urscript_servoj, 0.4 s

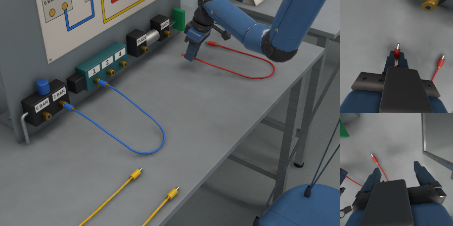R joints -6 22 87 -1 -105 6, 579 -163 134, 8 0 -100, 0 -100 0, 94. L joints -17 13 84 -8 -82 28, 559 100 45, 28 5 -96, 19 -98 0, 14. Torso joints 802. Base. Camera -362 1274 955, 52 -60 -61, -76 -65 -1
servoj([-0.1106, 0.3901, 1.5267, -0.0087, -1.8335, 0.1070]) # right
rq_move(0) # right
servoj([-0.2958, 0.2183, 1.4678, -0.1323, -1.4269, 0.4849]) # left
rq_move(216) # left
set_torso([0.802])
set_base([0.000, 0.000, 0.0000])

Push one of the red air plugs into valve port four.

servoj([-0.1104, 0.3895, 1.5279, -0.0091, -1.8338, 0.1067]) # right
servoj([-0.0543, 0.2025, 1.5568, -0.0569, -1.4660, 0.1914]) # left
rq_move(255) # left
set_base([0.000, 0.000, -0.0004])
